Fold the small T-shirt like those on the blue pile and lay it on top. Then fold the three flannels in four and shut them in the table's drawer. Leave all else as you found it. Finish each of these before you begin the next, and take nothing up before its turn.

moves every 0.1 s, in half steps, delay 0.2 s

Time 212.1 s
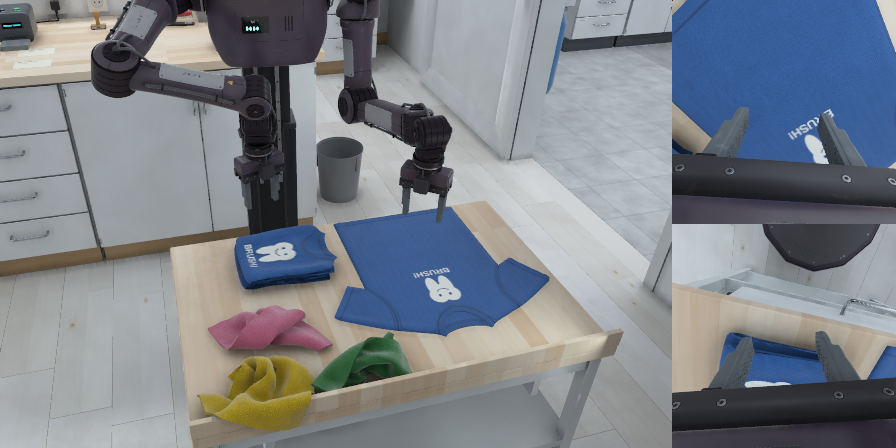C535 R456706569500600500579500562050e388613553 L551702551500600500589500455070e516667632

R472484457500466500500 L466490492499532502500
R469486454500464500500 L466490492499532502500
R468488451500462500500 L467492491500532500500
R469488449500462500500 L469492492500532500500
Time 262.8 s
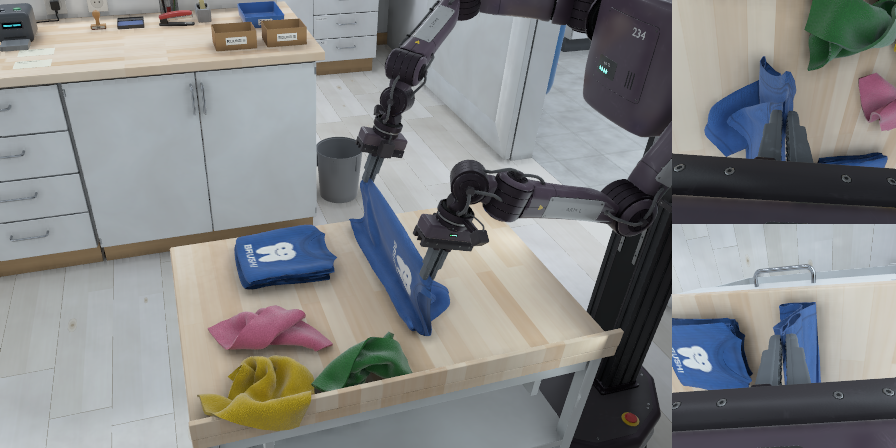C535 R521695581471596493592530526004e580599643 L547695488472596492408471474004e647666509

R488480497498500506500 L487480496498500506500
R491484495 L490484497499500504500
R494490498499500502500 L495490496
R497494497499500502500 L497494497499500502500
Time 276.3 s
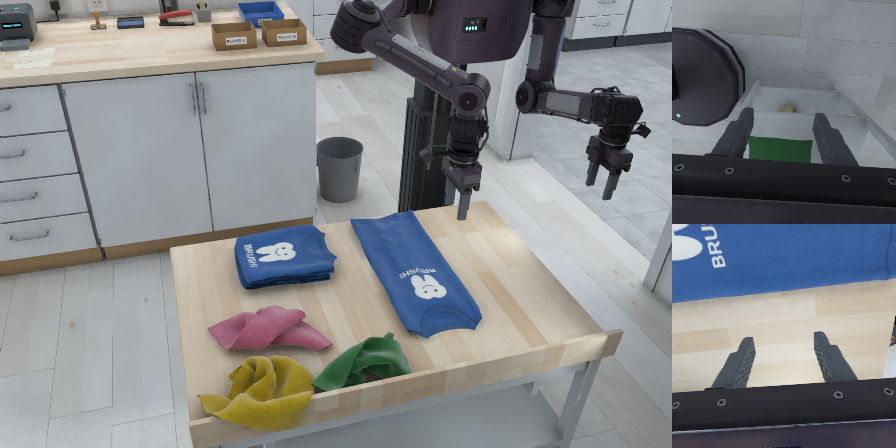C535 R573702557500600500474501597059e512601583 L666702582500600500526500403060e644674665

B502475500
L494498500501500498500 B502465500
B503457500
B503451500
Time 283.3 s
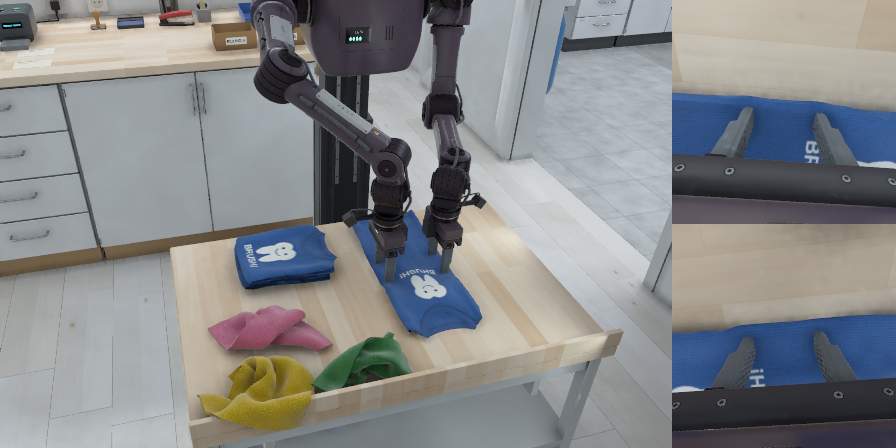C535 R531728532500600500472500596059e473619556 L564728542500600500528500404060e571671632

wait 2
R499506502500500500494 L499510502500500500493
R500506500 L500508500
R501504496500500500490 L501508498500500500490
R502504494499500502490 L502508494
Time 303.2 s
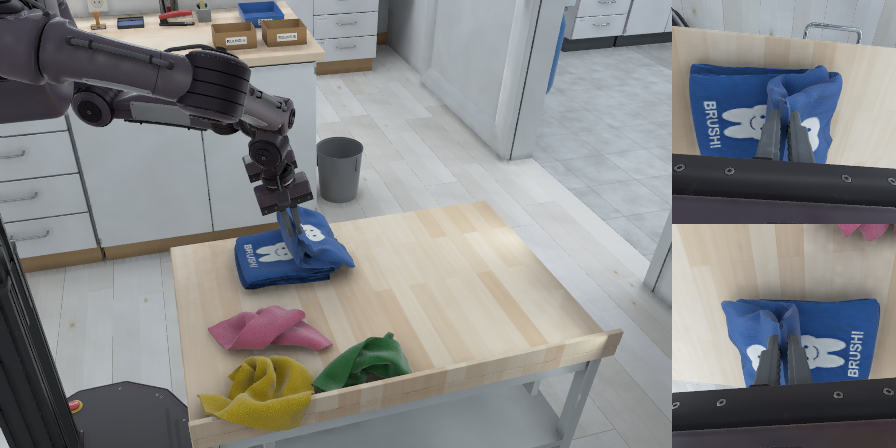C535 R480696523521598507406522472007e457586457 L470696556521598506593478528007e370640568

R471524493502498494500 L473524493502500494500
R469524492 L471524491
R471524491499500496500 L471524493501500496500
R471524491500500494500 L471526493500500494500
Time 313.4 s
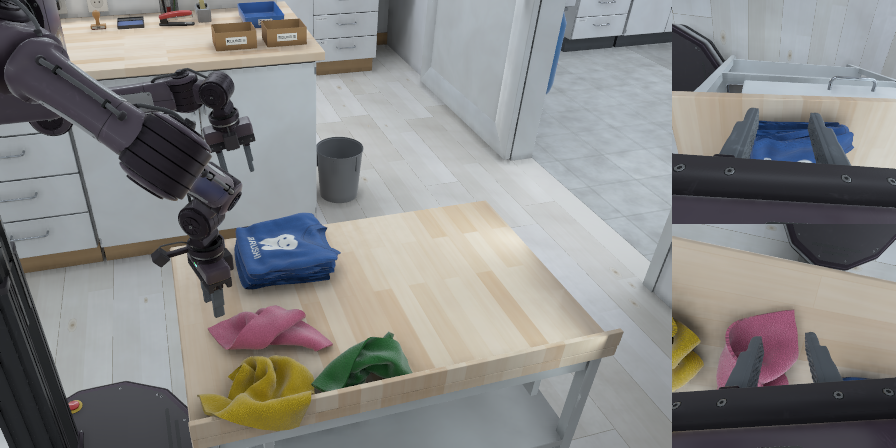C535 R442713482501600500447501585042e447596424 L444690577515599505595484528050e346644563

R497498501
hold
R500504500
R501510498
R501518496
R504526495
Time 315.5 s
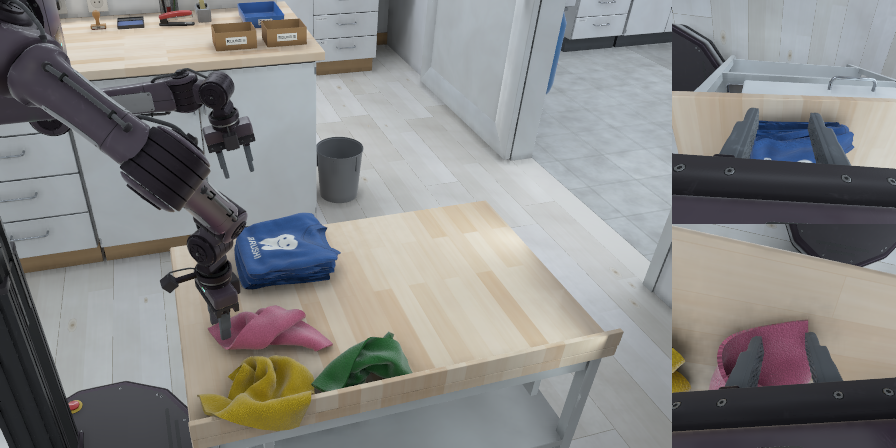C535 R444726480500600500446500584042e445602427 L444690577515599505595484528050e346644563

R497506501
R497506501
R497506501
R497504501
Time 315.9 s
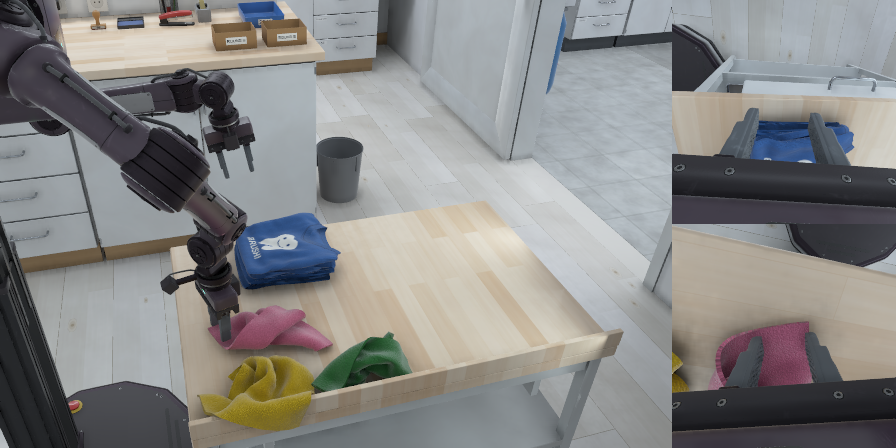C535 R444728480500600500446500584042e445603428 L444690577515599505595484528050e346644563

R498504499
R498506499
R497508501
hold
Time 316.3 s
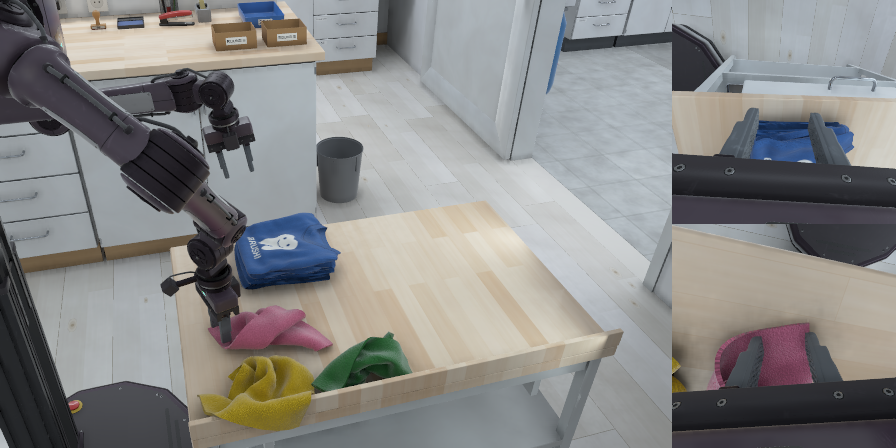C535 R444729480500600500446500584042e445604428 L444690577515599505595484528050e346643563

hold
R498506499499500502493
R497504501
hold
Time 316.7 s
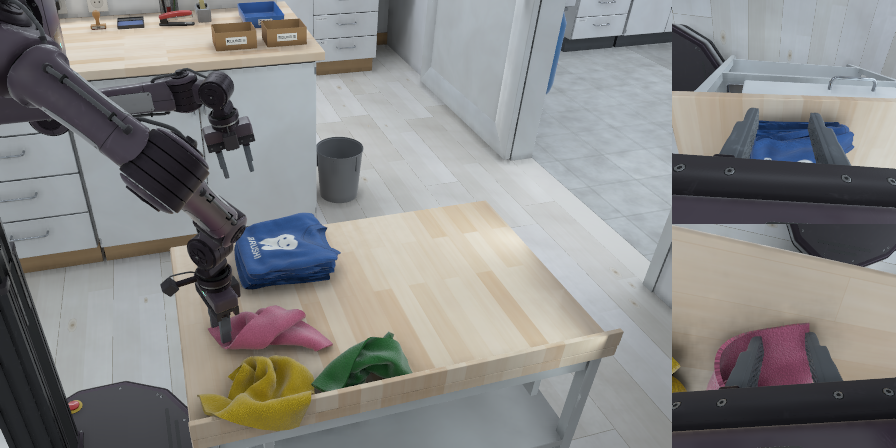C535 R444729480500600500446500584042e445604428 L444690577515599505595484528050e347643563

R497504501502500501504
hold
hold
R498506499500500500494
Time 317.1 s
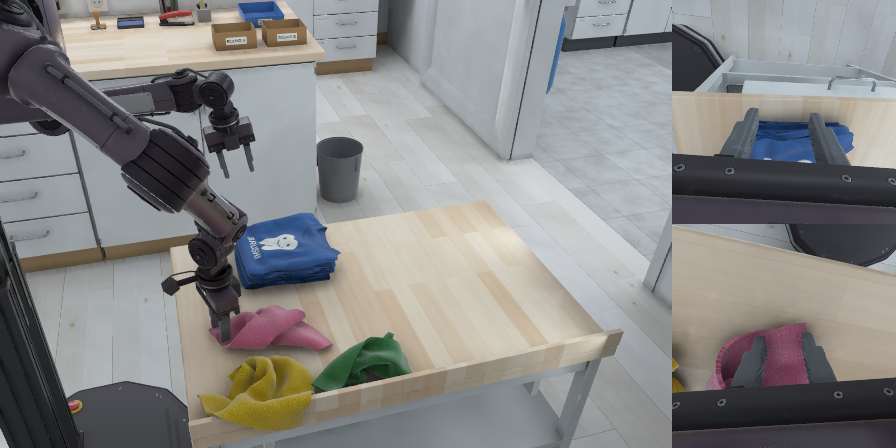C535 R444729480499600500446500584035e445604428 L444690577515599505595484528050e347644563

hold
hold
R498504499
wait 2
R496506499500500500494
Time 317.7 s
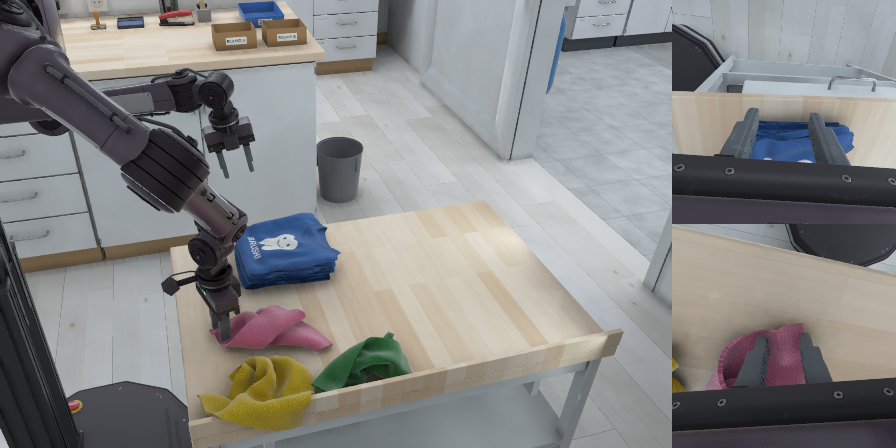C535 R444729481499600500446500584030e445604429 L444690577515599505595484528050e347644563

hold
R496504499
hold
R496504499500500500494
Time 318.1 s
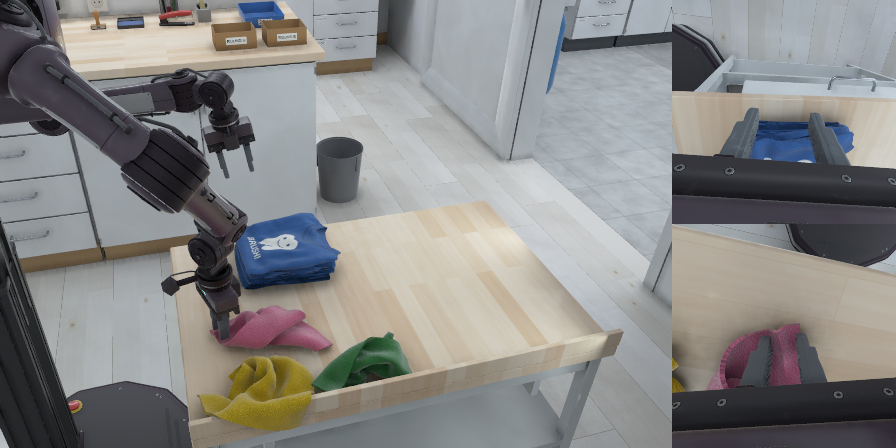C535 R444729481500600500446500584024e445604429 L444690577515599505595484528050e347644563

hold
R496506499
hold
R496504499500500500493
hold
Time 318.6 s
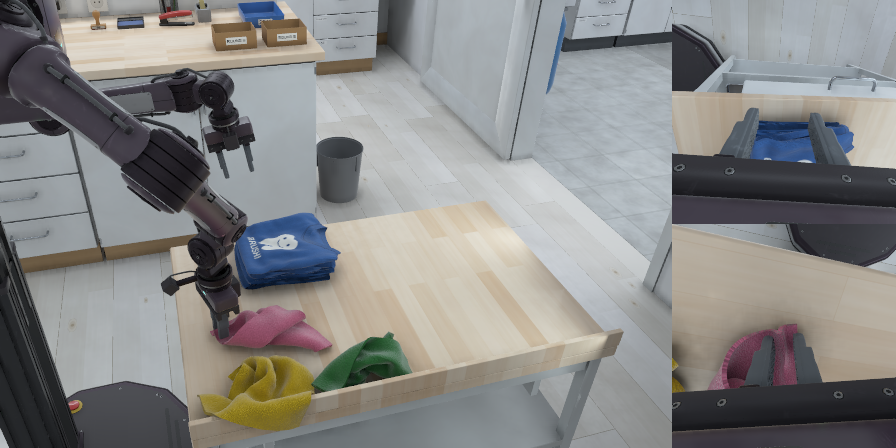C535 R444729481500600500446500584018e445604429 L444690577515599505595484528050e347644563

hold
R496506499
R496506499500500500494
R496504499500500500494
hold
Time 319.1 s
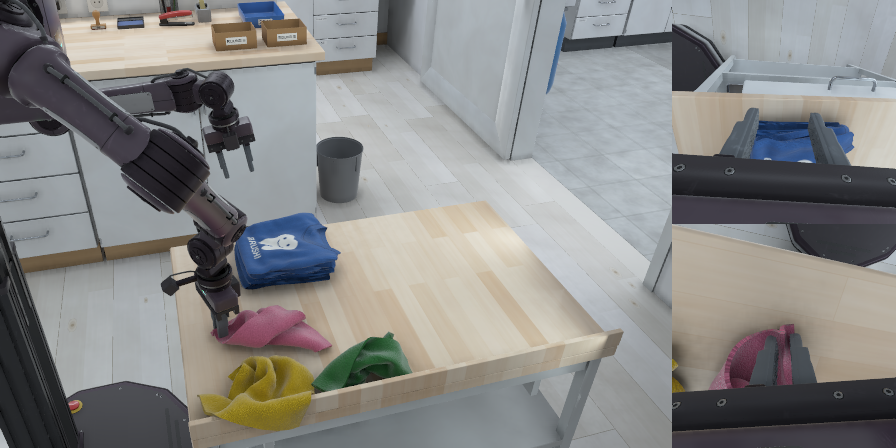C535 R444729481500600500446500584005e445604428 L444690577515599505595484528050e347644563

hold
R496506501
R496506501502500501490
R496504501
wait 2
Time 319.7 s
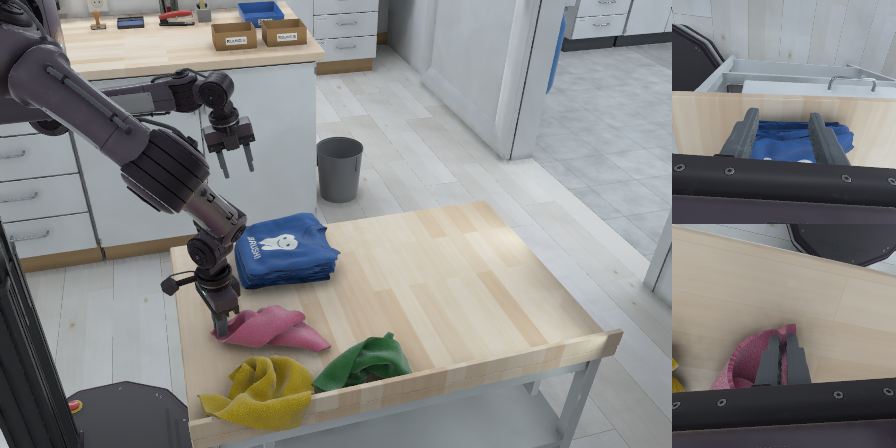C535 R444729481500600500446500584005e445604428 L444690577515599505595484528050e347644563

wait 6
R496506501
hold
hold
R500498500
R502494501
R506486500500498500500
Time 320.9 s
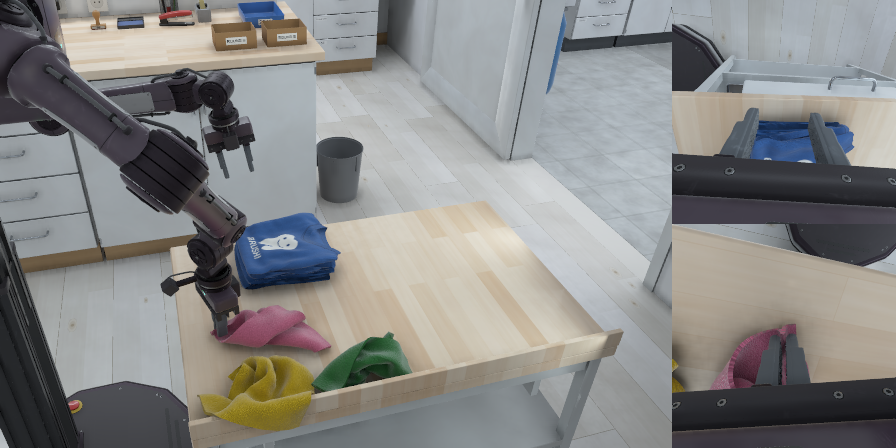C535 R444729481500600500446500584004e445604428 L444690577515599505595484528050e347644563

R511476497
R516466497499498497500
R518460497499496497500
R520452498
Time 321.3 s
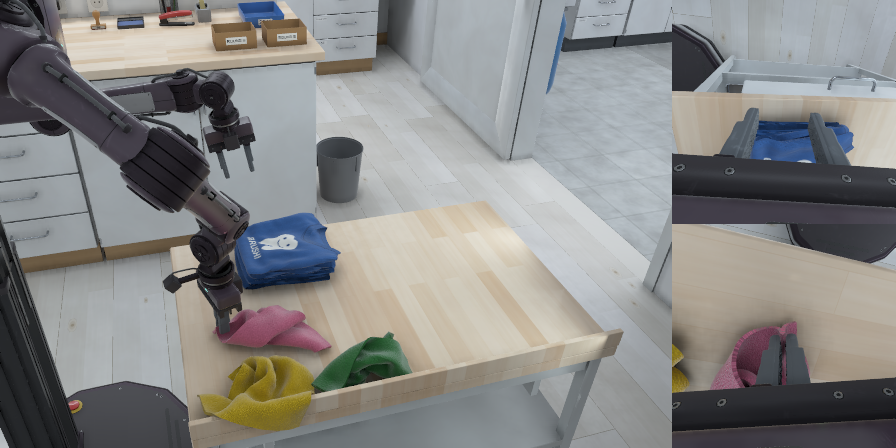C535 R446726480500600501445499584004e445602427 L444690577515599505595484528050e347644563

R521450499501496498500
R523448499501494498500e508468488
R523446499499494497500e509466490
R523444501499494496500e508466490
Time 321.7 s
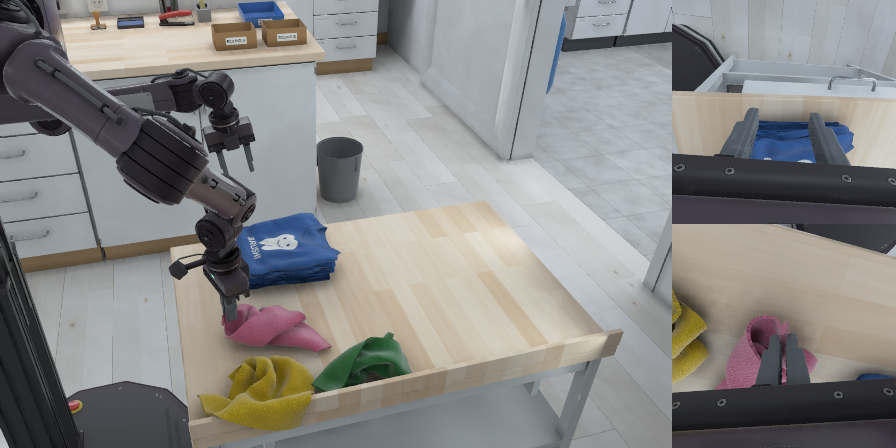C535 R451715480501600501443500582004e446594422 L444690577515599505595484528050e346644562

R523446501499494496500
R520448502499494497500
R520448504501494498500
R519450506501492498500
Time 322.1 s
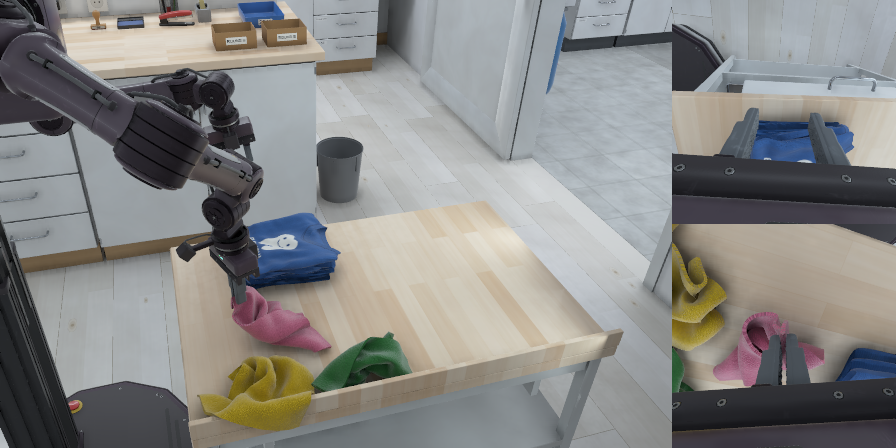C535 R457703480504600501439502579004e447588419 L444690577515599505595484528050e346643563

R519450506499488496500
R519450506499486496500
R518448508499484496500
R520444509500480494500
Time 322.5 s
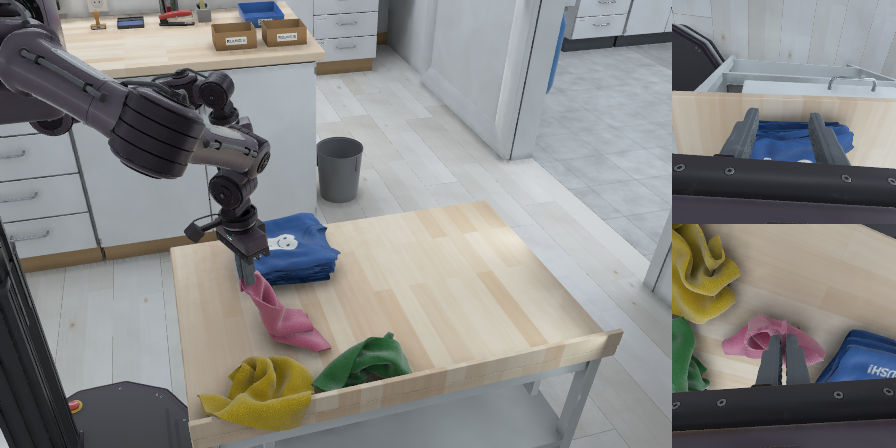C535 R461693481506600502435502576004e447584417 L444690577515599505595484528050e346643563

R520444509500478494500e504468495
R518444508498476493500
R519442506498474493500
R518444508498474493500
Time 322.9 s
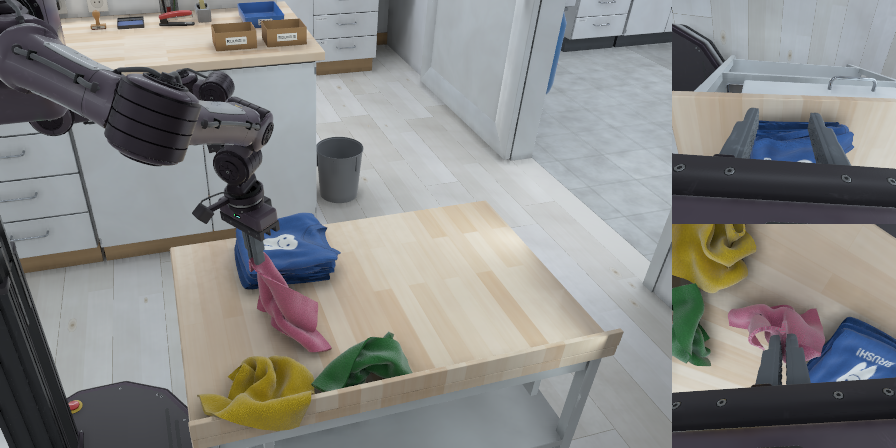C535 R467680482510599503424506564004e447576415 L444690577515599505595484528050e346643563

R519446506498474493500
R518446508499474491500
R516446508499474491500
R513450506496476492500
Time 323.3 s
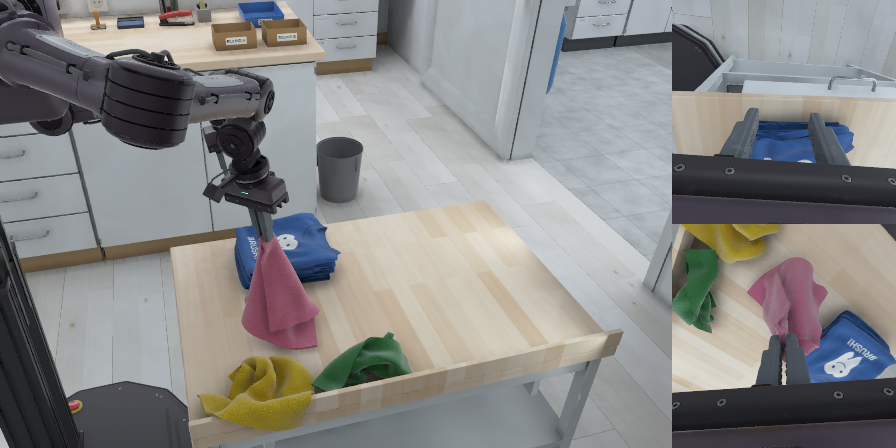C535 R471668484515599504413511548004e447571413 L444690577515599505595484528050e346643563

R513454506496478492500
R513456506497476491500e498476499
R512454508497476491500
R510454509497476491500
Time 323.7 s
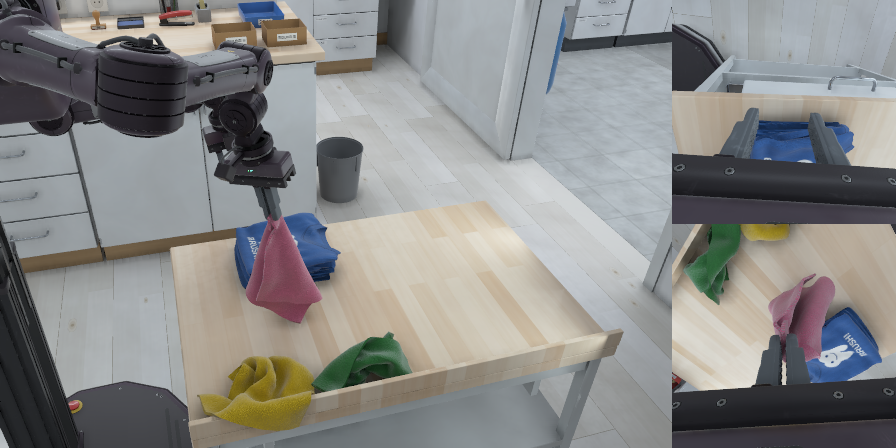C535 R475657485520598506407517531004e446567412 L444690577515599505595484528050e346644563

R508452513497476491500
R508452513496474488500
R508452515496474488500
R507454517496474488500
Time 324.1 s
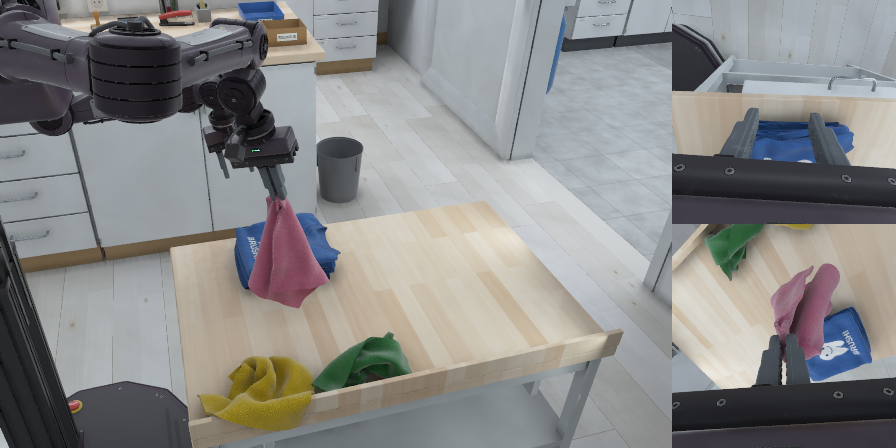C535 R477649487525597507404523516004e446564412 L444690577515599505595484528050e346644563

R505456516496476488500e501468509
R505456516494476487500e502460513
R505458516494478487500e502466513
R503464516495480490500e501472511
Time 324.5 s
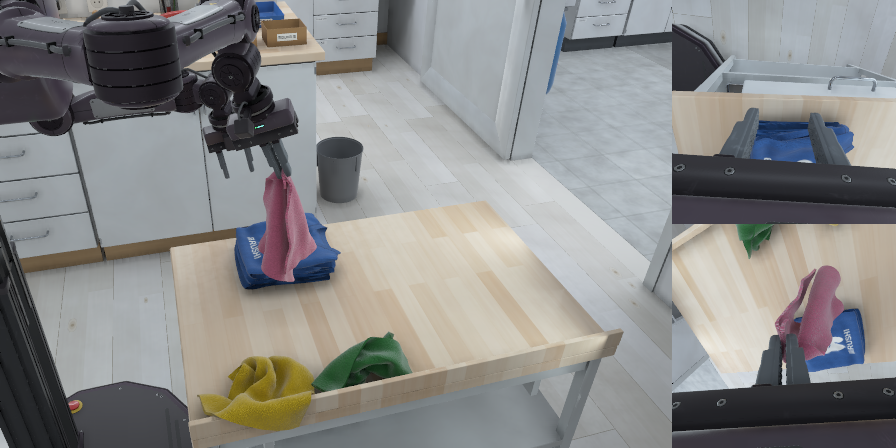C535 R480639490532594510405532497004e445559413 L444690577515599505595484528050e346643563

R501468515497482491500e499470510
R500472513496484492500e499476510
R501476511496488492500
R500484506497492495500
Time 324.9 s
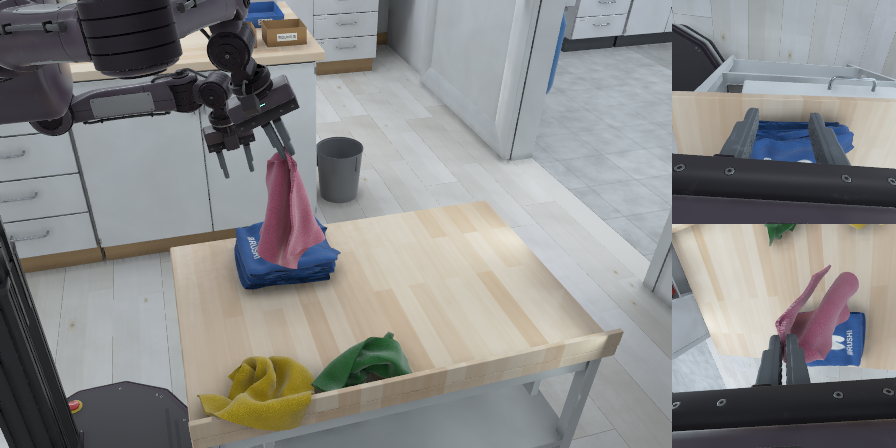C535 R481630494538592511410540480004e445550415 L444690577515599505595484528050e346644563

R501490504499494497500
R499494502499496497500
hold
hold
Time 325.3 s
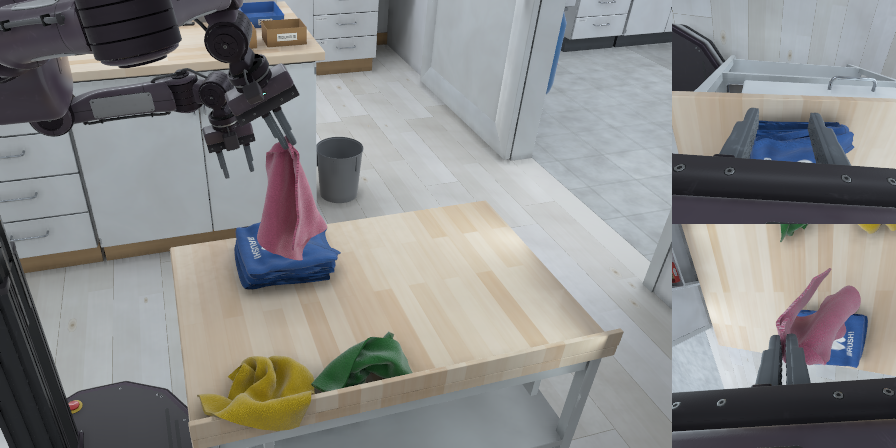C535 R482627495540591512413541474004e445549415 L444690577515599505595484528050e346644562

hold
hold
hold
hold
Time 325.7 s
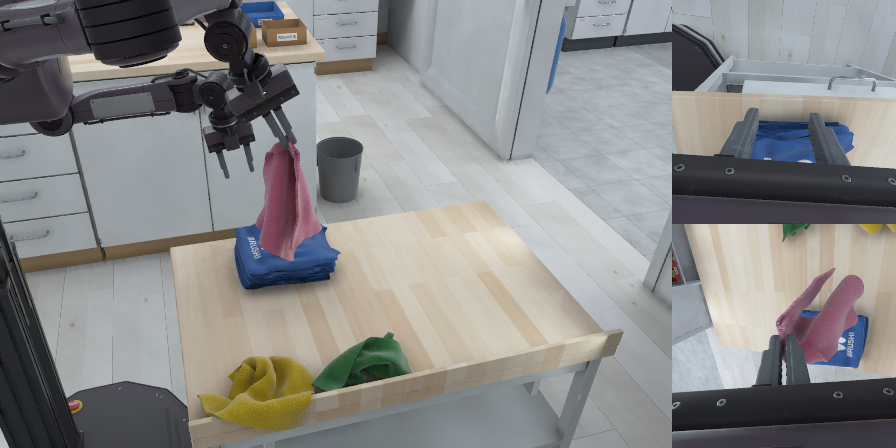C535 R482627495540591512413542473004e445549415 L444690577515599505595484528050e346644562

B500502497
B499505492
B498509485
B498514478
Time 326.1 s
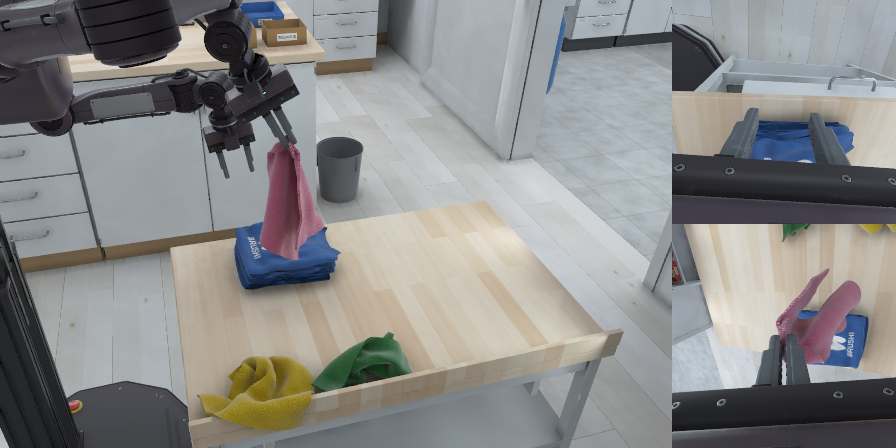C535 R482627494540591512413542474004e444549415 L444690577515599505595484528050e347644563

B497519472
B497523465
B496526459
B496530453
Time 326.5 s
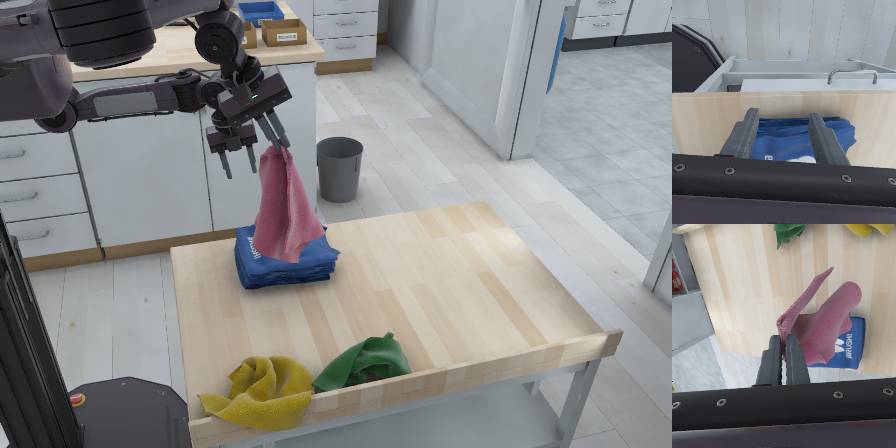C535 R477627491541591509411542480004e433549415 L446690576516599504596484521050e348644570

B496534448
B496537442
B495540437
R498498504500502500500 B495542433
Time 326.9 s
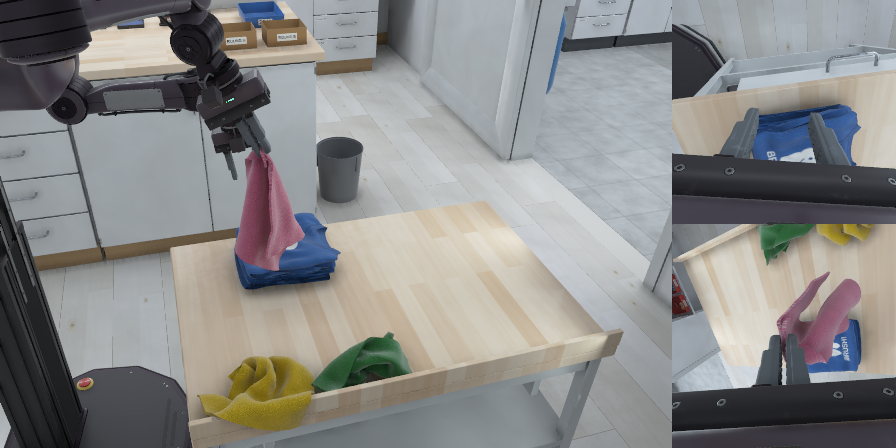C535 R470627485542591504410542491004e418549416 L450690574516599502598484508050e352644580

B495545429
B495548426
B494550423
B494551421
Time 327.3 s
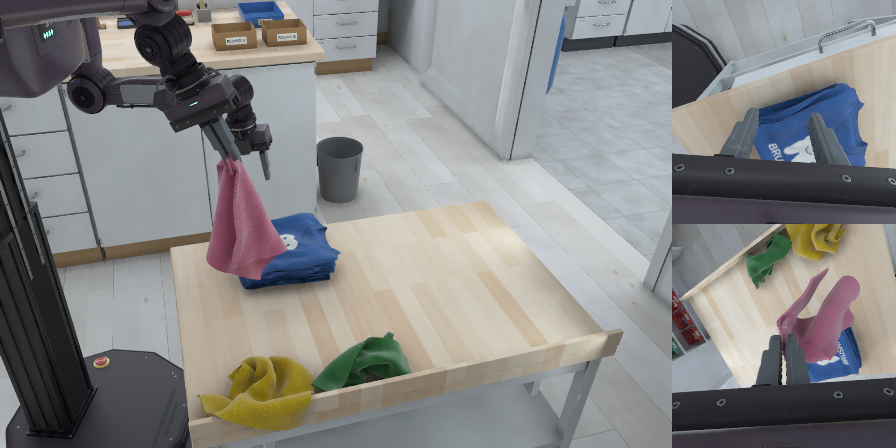C535 R455627478541591494410542513004e385549424 L456690569516599498598484485050e363644599

B495552419
B495553417
B495553416
B495553417
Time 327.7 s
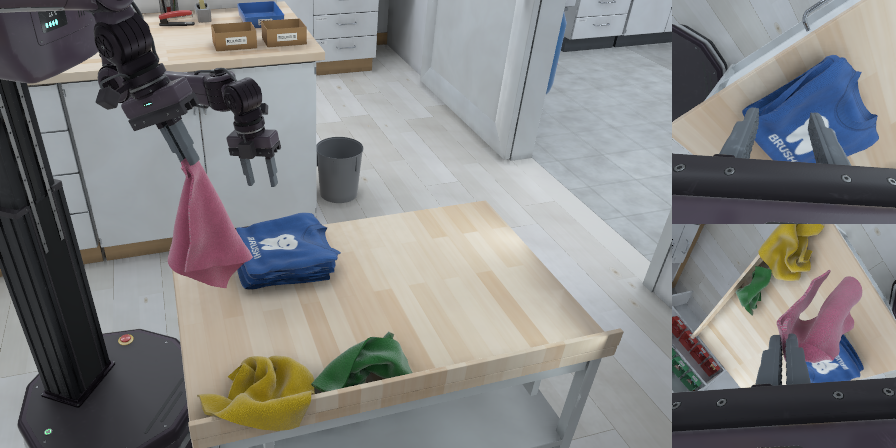C535 R440627475539591485415542532004e363549434 L460690564515599494592484465050e374644611

B495553417
B494552418
B494551419
B495551421
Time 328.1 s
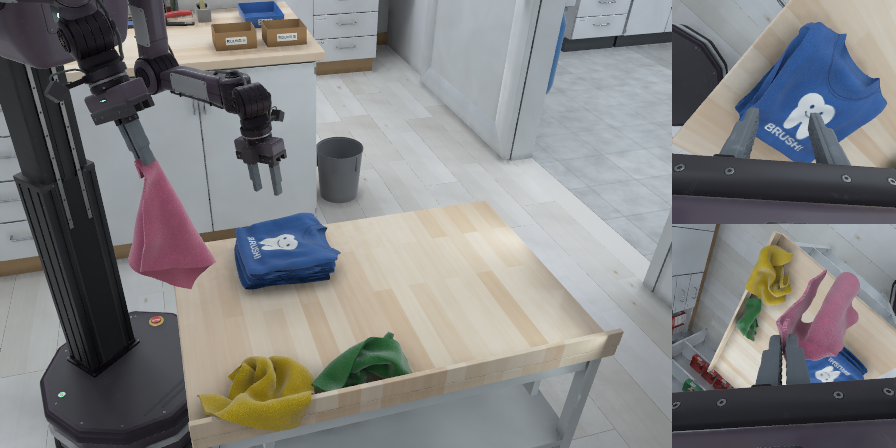C535 R422627475534591476426542552004e337549455 L464690555513599491580484443050e392644623

B495549424
B495547427
B495544431
B495541435
